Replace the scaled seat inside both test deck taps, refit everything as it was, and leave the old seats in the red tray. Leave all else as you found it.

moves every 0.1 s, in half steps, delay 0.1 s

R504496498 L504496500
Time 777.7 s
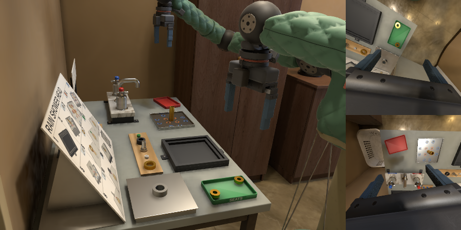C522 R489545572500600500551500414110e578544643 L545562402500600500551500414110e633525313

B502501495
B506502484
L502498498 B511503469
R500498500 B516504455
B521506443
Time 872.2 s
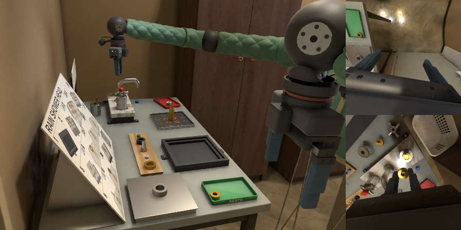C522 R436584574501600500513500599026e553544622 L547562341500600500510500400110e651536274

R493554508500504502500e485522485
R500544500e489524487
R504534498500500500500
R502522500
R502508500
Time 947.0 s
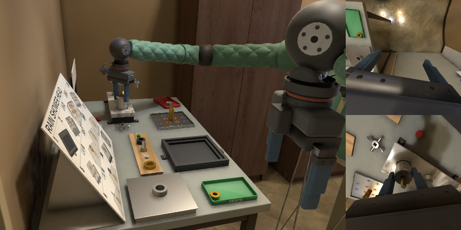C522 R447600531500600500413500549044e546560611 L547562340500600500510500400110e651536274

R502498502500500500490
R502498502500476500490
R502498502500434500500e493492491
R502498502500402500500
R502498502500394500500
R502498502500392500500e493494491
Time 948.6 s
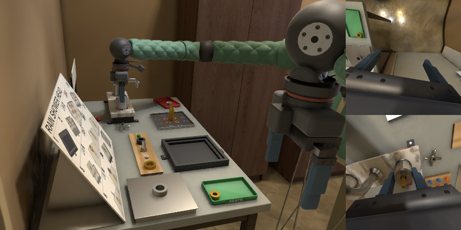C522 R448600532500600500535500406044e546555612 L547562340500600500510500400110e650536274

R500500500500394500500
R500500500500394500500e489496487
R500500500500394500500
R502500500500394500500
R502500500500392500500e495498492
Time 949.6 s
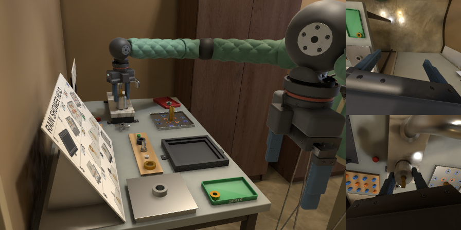C522 R447600532500600500571500571044e545552612 L547562340500600500510500400110e651536274

R502500500500394500500e495500492
R502500500500394500500
R504500500500394500500
R504500500498400500500e493496491
R504502502500432500500
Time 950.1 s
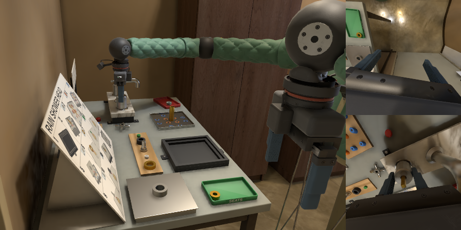C522 R447600532500600500479500598044e545551612 L547562340500600500510500400110e651536274

R504502502500474500500
hold
hold
R502502502500502500522
R502502502500510500500
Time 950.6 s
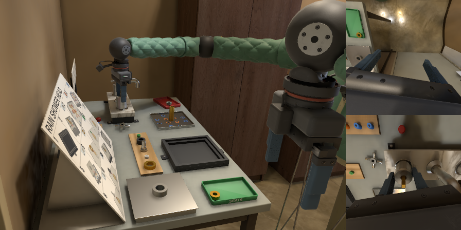C522 R447600531500600500450500587044e545549612 L547562340500600500510500400110e651536274

R502500502500548500500
R502496502500588500500
R504496502500606500500
R504498502500608500500e493506489
R502498502500606502500
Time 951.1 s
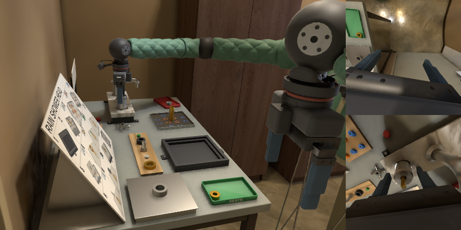C522 R448600532500600500505500600066e545551612 L547562340500600500510500400110e651536274

R502496502500610502500
R502498500500610500500e491508487
R502498500500610500500
R502498502500608500500
R502498502500608500500e491508487
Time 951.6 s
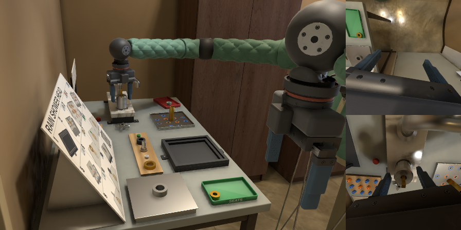C522 R448600531500600500588500548066e546552612 L547562340500600500510500400110e651536274

R502496502500608500500
R502496502500606500500
R502498502500608500500e491508487
R502498502500608500500
R502498502500610500500
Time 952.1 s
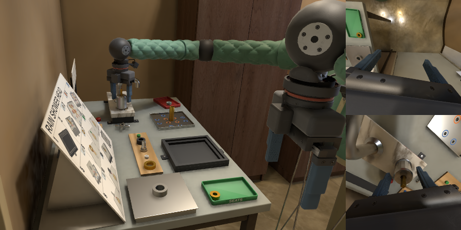C522 R447600531500600500586500450066e545554612 L547562340500600500510500400110e651536274

R502498502500608500500e495512490
R502498502500608502500
R502496502500608502500e493508489
R502498502500606500500
R502498502500608500500e491508487
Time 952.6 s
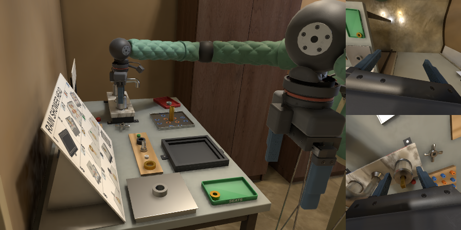C522 R447600532500600500500500400066e546555612 L547562340500600500510500400110e651536274

R502498500498610500500
R502498502498600500460
R504498502500562500460
R504498502500514500460
R502496502500456500460e491494489
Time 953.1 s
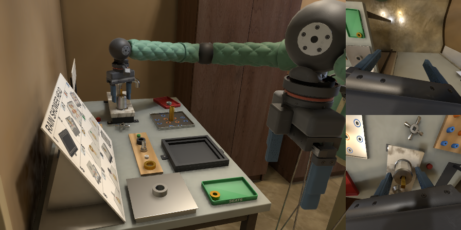C522 R448600531500600500423500437049e546558611 L547562340500600500510500400110e651536274

R502496502500412500490
R502496502500394500490
R502498502500390500490e493492491
R500498502500390500500
R500498502500392500500
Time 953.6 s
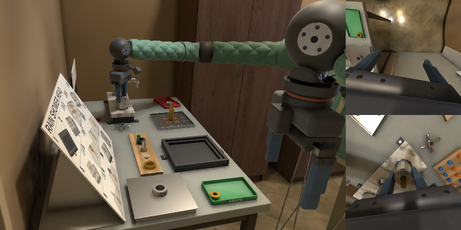C522 R448600532500600500487500401044e546555612 L547562340500600500510500400110e651536274

R500498502500392500500
R500498500500394500500e491494489
R502498500500392500500
R502498500498392500500
R502498500498390500500e491496489
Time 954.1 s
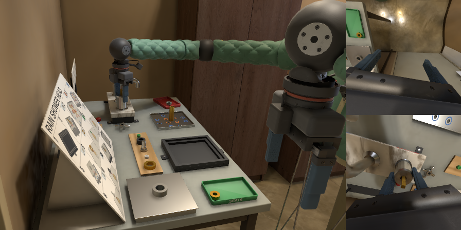C522 R448600532500600500577500437044e546554612 L547562341500600500510500400110e650536274

R502498500500390500500
R502498500500390500500
R502498500500394500500e489498487
R502498500500394500500
R502498500500392500500
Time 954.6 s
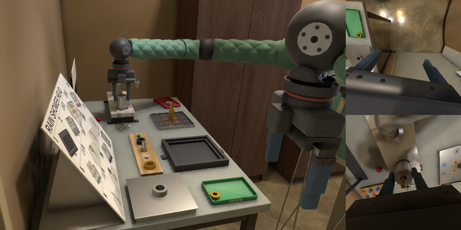C522 R448600532500600500594500535044e546552612 L547562340500600500510500400110e651536274

R502498500500392500500e489498487
R502498500500390500500
R502498500500392500500
R502498500500390500500e489496487
R502498500500392500500
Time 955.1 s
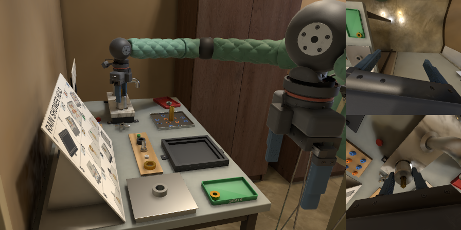C522 R447600532500600500518500598044e546551612 L547562340500600500510500400110e651536274

R502498502500398500500
R502498502500438500500
R502500502500480500500
R502500502500496500500
hold
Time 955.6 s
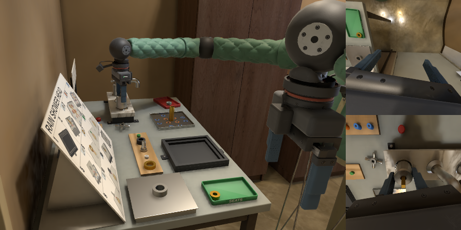C522 R447600532500600500451500587044e546550612 L547562340500600500510500400110e651536274

hold
R502500502500502500522
R502500502500510500500
R502500502500546500500e489498487
R502498502500588500500
R502494502500606500500
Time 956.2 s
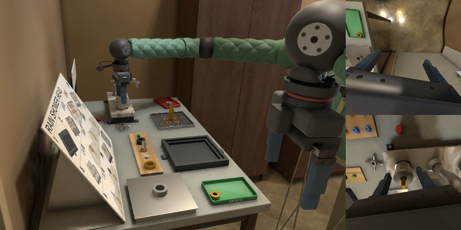C522 R447600531500600500464500593066e546550612 L547562340500600500510500400110e650536274

R504496502500608500500
R504498502500608500500e493506489
R502498502500606500500
R502496502500610500500
R502500500500610500500e491508487
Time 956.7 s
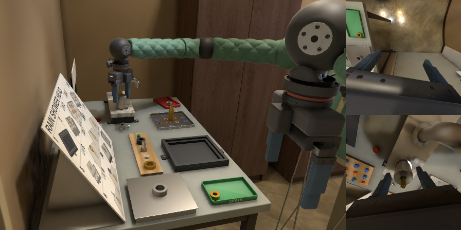C522 R447600532500600500561500579066e546551612 L547562340500600500510500400110e651536274

R502498500500608500500
R502496502500606500500
R502498502500608500500e491508487
R502498502500606500500
R502496502500610500500
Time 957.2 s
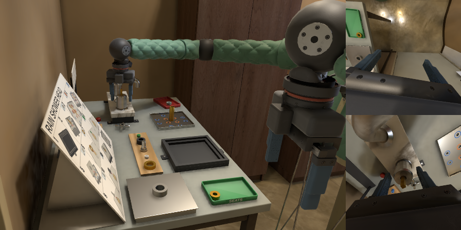C522 R448600531500600500599500488066e546553612 L547562340500600500510500400110e651536274

R502498502500608500500e491508487
R502498502500610500500
R502498502500610500500
R502498502500606500500e495514490
R502498502500608500500
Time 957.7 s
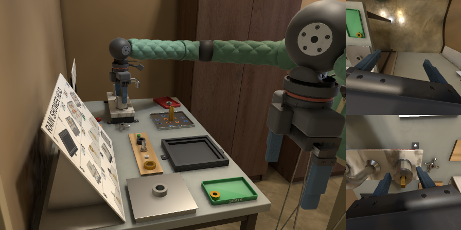C522 R447600532500600500540500408066e546555612 L547562340500600500510500400110e651536274

R502496502500608500500e495510490
R502498500500610502500
R502498502500608502500e493508489
R504498502500602500460
R502496502500562500460
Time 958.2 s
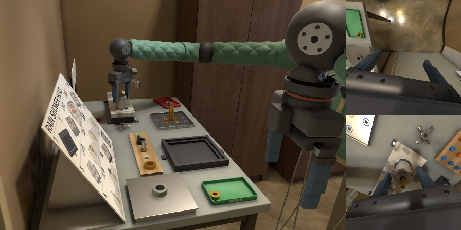C522 R447600531500600500442500419066e546557611 L547562340500600500510500400110e651536274

R502498502500510500460
R502498502498456500460
R502498502498412500460e493496491
R502498502500396500490
R502498502500392500490
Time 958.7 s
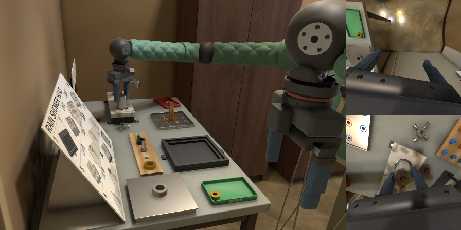C522 R448600532500600500448500415044e546556611 L547562340500600500510500400110e651536274

R502498502500392500490e493494491
R502498500500390500500
R502498500500392500500
R502498500498392500500e491496489
R502498502498394500500
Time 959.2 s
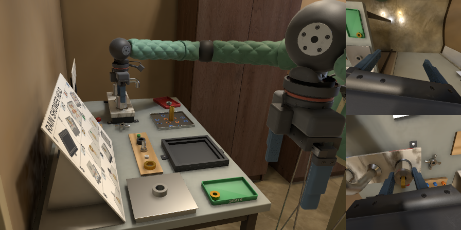C522 R448600532500600500547500412044e546555612 L547562340500600500510500400110e651536274

R502498502500392500500
R502498502500390500500e489498487
R502498500500390500500
R502498500500392500500e489496487
R502498502500394500500
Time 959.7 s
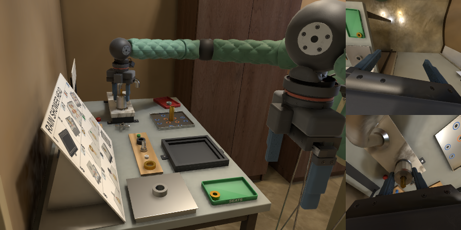C522 R448600532500600500600500495044e546553612 L547562340500600500510500400110e651536274

R502498502500390500500
R502498502500392500500e491496489
R502498500500392500500
R502500500500390500500
R502500502500392500500e489498487
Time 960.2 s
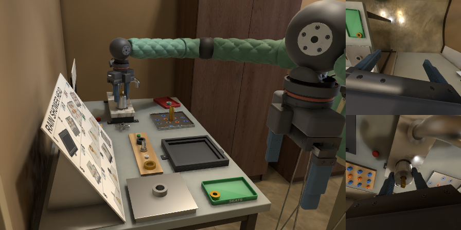C522 R448600532500600500556500583044e546551612 L547562340500600500510500400110e651536274

R502500502500390500500
R502500502500390500500
R502500502500400500500e489498487
R502500502500438500500
hold
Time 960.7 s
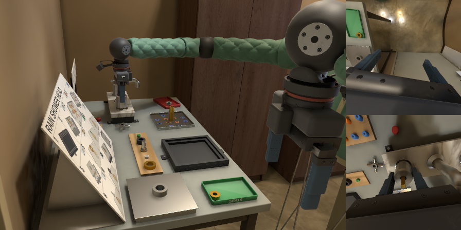C522 R448600532500600500460500591044e546550613 L547562340500600500510500400110e651536274

hold
hold
R502500502500500500522
R502500502500508500500
R502500502500548500500
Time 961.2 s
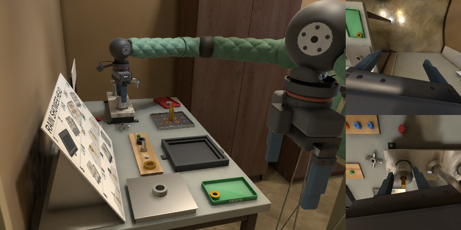C522 R448600531500600500451500587061e546549613 L547562340500600500510500400110e650536274

R502496502500588500500
R502496502500602500500e493506489
R502496502500608500500
R502496502500604500500
R502498502500606500500e491510487
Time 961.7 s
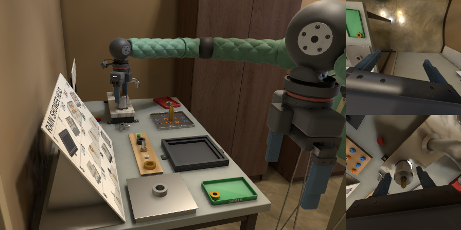C522 R447600532500600500533500594066e546551612 L547562340500600500510500400110e651536274

R502498502500606500500
R502498502500608500500e493506489
R504498500500608500500
R502496500500606500500
R502498502500606500500e491508487
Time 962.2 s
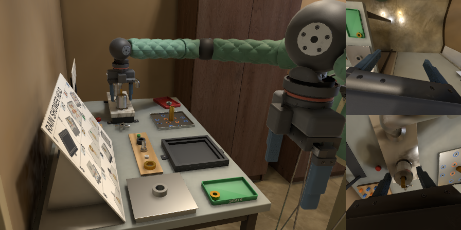C522 R448600531500600500598500521066e546552612 L547562340500600500510500400110e651536274

R502498502500606500500
R502496502500604500500
R502498502500608500500e491508487
R502498502500608500500
R502498502500606500500
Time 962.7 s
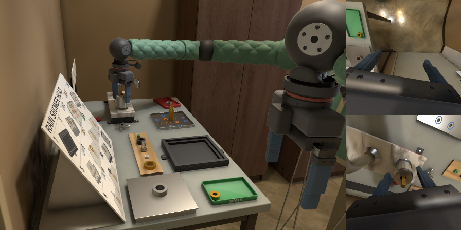C522 R447600531500600500570500429066e546554612 L547562340500600500510500400110e651536274

R502498502500608500500e495512490
R502498502500608500500
R502496502500606500500e491508487
R502498500500606500500
R502498502500606502500e491510487
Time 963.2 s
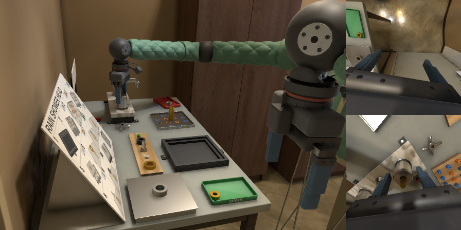C522 R447600532500600500476501403066e545556611 L547562340500600500510500400110e651536274

R504498502500606502500
R504498502498606500500e493508489
R502498502498604500460
R502496502500572500460
R502498502500524500460
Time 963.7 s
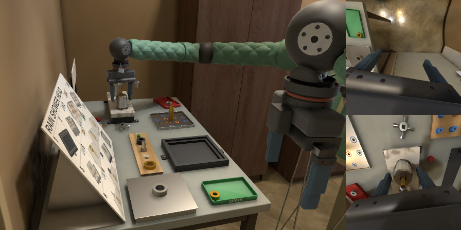C522 R447600531500600500406500465054e546557611 L547562340500600500510500400110e651536274

R502498502500468500460
R502496502500420500490
R502496502500394500490e493492491
R502496502500390500490
R502496502500392500500
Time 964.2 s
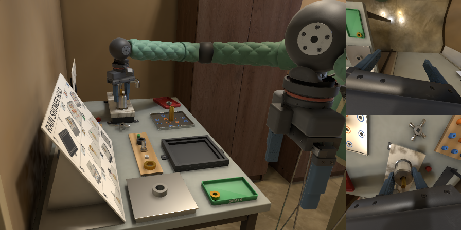C522 R448600532500600500439500421044e546557611 L547562340500600500510500400110e651536274

R500496502500390500500e491492489
R500494502500392500500
R500494502500390500500
R500494502500392500500
R500494500500392500500e491492489
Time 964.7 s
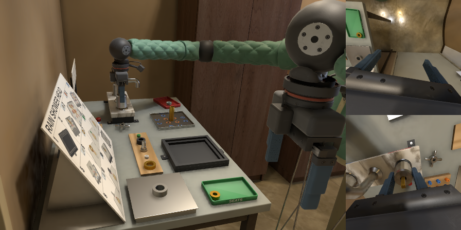C522 R448600532500600500537500407044e546555612 L547562340500600500510500400110e651536274

R502494500500392500500
R502492500500392500500
R502492500500390500500e489496487
R502492500500390500500e491492489
R502492500500390500500e489494487
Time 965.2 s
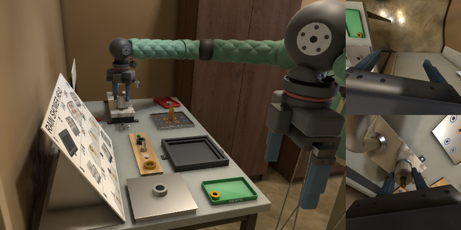C522 R448600532500600500599500483044e546553612 L547562341500600500510500400110e651536274

R502492500500390500500e489494487
R502490500500390500500
R502490500500390500500
R502490500500390500500
R502490500500392500500e489494487
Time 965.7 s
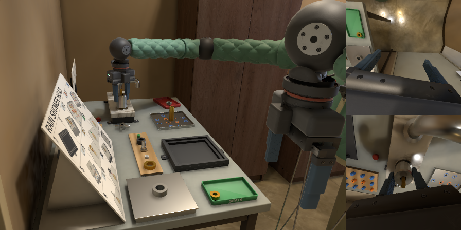C522 R447600532500600500564500576044e546552612 L547562341500600500510500400110e651536274

R502490500500390500500e489492487
R502488500500394500500e487496485
R502494502500428500500e489498487
R502500502500472500500
hold
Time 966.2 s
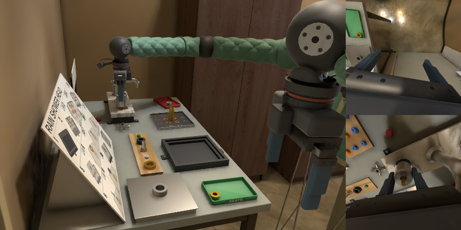C522 R448599531500600500486500599044e545549612 L547562340500600500510500400110e651536274

hold
R502484502
R502468502
R504448502
R504432502
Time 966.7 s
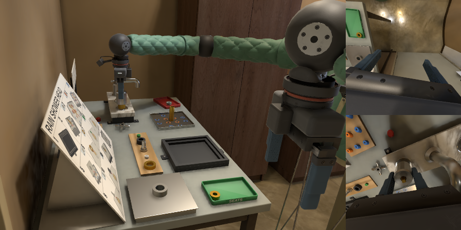C522 R447595531500600500486500599044e545548612 L547562340500600500510500400110e651537274

R502422502
R500422504500504500500
R493432508500526500500e483472481
R483446513500552500500e482476477
R466466524500562500500e482488475
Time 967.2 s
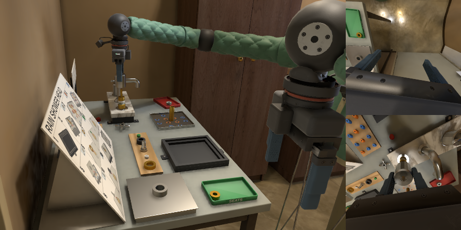C522 R446576532500600500500500600044e544541611 L547562340500600500510500400110e651536274

R452486533500562500500e474496466
R435506542500562500500e474502462
R425520549500564500500
R420536551500562502500
R422550551502562502500
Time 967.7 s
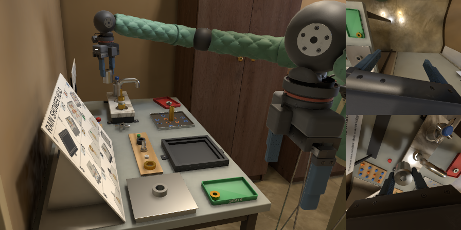C522 R429576542501600500557500582044e540539605 L547562340500600500510500400110e650537274

R433566544502562502500
R448576535500562502500e469532448
R466584526500562502500e477536458
R481586517502558502500e482542465
R493582508502534500500e486540469
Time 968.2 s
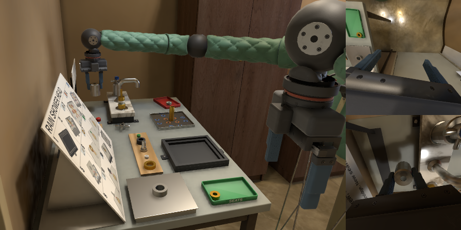C522 R414597551500600500593500536044e534546595 L547562340500600500510500400110e651536274

R500568502500512500500
R502556502
R504542502
R502524500
R502514500
